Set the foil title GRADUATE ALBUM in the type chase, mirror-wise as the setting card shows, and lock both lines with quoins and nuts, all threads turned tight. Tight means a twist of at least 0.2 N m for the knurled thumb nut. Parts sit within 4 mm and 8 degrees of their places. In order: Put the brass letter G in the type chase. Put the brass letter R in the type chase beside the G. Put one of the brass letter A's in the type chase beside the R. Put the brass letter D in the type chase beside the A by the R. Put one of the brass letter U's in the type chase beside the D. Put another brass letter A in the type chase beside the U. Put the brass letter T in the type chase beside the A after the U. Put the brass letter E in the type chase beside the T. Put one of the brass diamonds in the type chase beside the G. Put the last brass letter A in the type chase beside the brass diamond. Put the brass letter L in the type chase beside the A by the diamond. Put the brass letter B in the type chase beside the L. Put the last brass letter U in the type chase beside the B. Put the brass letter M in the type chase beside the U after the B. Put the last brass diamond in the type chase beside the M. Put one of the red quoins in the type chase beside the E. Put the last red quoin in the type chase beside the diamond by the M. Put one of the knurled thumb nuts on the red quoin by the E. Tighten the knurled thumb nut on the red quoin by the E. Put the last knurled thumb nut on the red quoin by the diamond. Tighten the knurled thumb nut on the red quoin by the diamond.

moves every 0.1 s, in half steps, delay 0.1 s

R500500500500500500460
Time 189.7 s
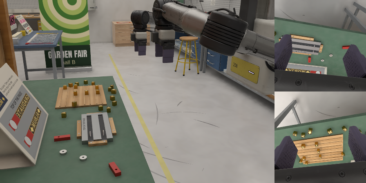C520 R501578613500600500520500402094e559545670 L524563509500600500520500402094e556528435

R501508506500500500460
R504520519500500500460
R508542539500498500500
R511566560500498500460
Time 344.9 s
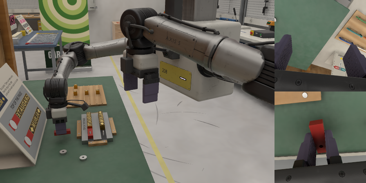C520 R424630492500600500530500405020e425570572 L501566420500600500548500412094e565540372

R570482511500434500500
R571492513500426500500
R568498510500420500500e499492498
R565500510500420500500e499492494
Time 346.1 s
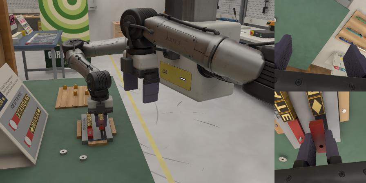C520 R464628498500600500598500519020e424568568 L501566420500600500548500412094e564540373

hold
hold
R502504499
R501508497502502499500
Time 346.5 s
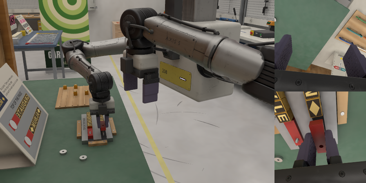C520 R464628498500600500598500521020e424568568 L501566420500600500548500412094e564540373

R501510497
R500508500
R500508500
R500506500
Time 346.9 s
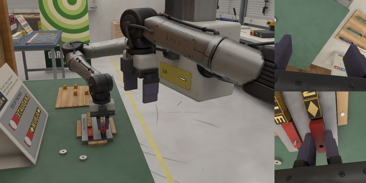C520 R464630498501600500598499520020e424569567 L501566420500600500548500412094e564540373

hold
hold
hold
R498506501499500507500
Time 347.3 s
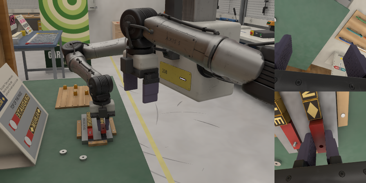C520 R464631498501600500598499520020e424570567 L501566420500600500548500412094e564540373

R498512501497498511500
R500514500497498511500
R500512500
R503508501499500503500
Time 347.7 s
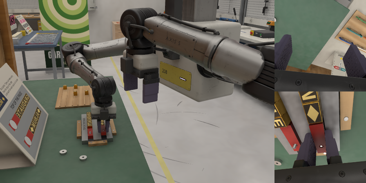C520 R464634498494600499598506521020e424571566 L501566420500600500548500412094e564540373

R504504503
R503504501502500495500
R503506501503500489500
R501508502501500490500
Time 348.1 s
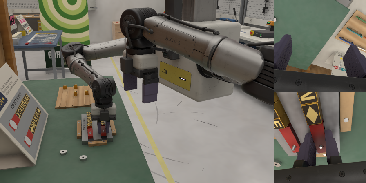C520 R464635498495600500598505521020e425571566 L501566420500600500548500412094e564540373

R500506500501500493500
hold
R500500500
hold
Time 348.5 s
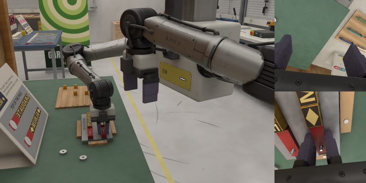C520 R464636498500600500598500521020e425572567 L501566420500600500548500412094e564540373

hold
R500500500500500500519
hold
hold
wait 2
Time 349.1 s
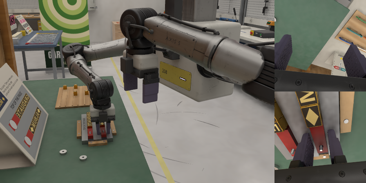C520 R464636498500600500598500521033e425572567 L501566420500600500548500412094e564540373

hold
R500492500
R500476500
R488464491500486500500e495466496
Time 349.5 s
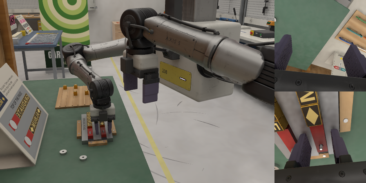C520 R464634498500600500598500521039e425572567 L501566420500600500548500412094e564540373

R469464474500462500500
R456472458500438500500
R452484451500424500500
R450494452500418500500
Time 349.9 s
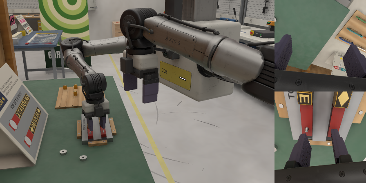C520 R457628491500600500585500552039e424565565 L501566420500600500548500412094e565540372

R451500454500414500500
R451500454500412500500
R452500456500412500500
R452500456498412501500e504490466
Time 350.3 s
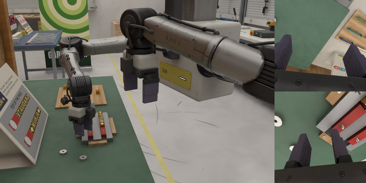C520 R447627481500600500537500593039e424563559 L501566420500600500548500412094e564540373

R451500454498414501500e505488463
R450502452500418500500
R450504452500426500500
R459508459500444500500
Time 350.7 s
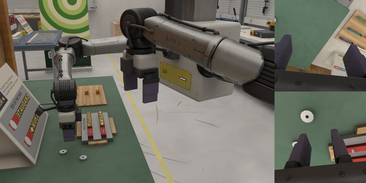C520 R434628470501600501470500595039e425561549 L501566420500600500548500412094e564540373

R471510473498464501500
R485510485498480501500
R494506497
hold
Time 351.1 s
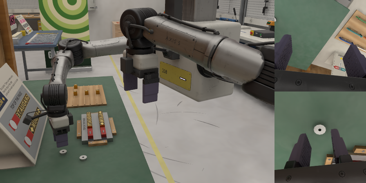C520 R430630466501600500454500589039e426563545 L501566420500600500548500412094e564540373

hold
hold
R503510501
R503520501
R504534500500498500500
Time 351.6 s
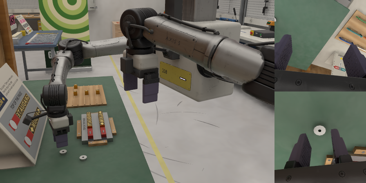C520 R430630466500600500454500589039e426563545 L501566420500600500548500412094e564540373

R506544499
R504538500
R503526501
hold
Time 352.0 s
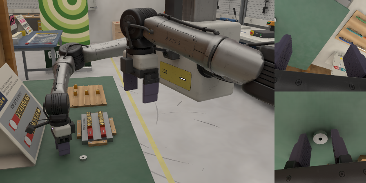C520 R431639466500600500453500588039e427569544 L501566420500600500548500412094e564540373

R500504500
hold
hold
R501500502500500500476
hold
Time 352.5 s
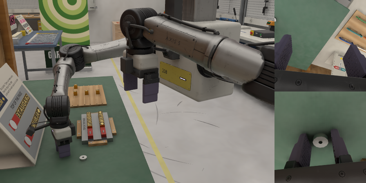C520 R431640466500600500453500588039e427569544 L501566420500600500548500412094e564540373

hold
hold
hold
hold
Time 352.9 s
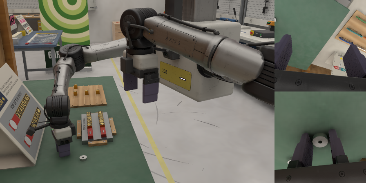C520 R432640466500600500453500588025e427569544 L501566420500600500548500412094e564540373

hold
hold
R499496498e500490496
R499482498
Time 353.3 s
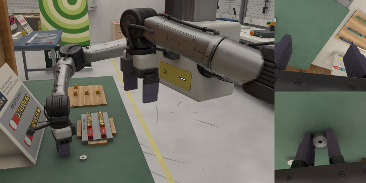C520 R432640466500600500453500588024e427569544 L501566420500600500548500412094e564540373

R501464502500498500500
R507446512500490500500
R515440523500476500500
R532456541500454500500
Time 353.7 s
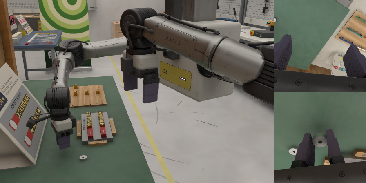C520 R433629469500600499445500584024e426562548 L501566420500600500548500412094e565540373

R548478560502432499500
R553494571502420499500e491482553
R553500571502418499500e493486550
R551504566502424499500e494490547
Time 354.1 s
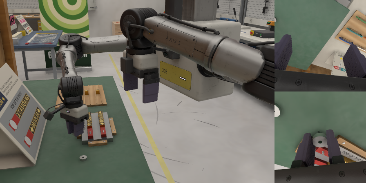C520 R443626481500600500413500549024e424559556 L501566420500600500548500412094e565540372

R546508561502434499500 Le503496501
R535512547500452500500
R523514528499472498500
R510514513501488497500
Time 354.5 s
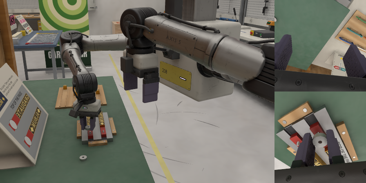C520 R451628492500600500400500508024e423558565 L501566420500600500548500412094e565539373

hold
hold
R499504498
R500510496499500503500
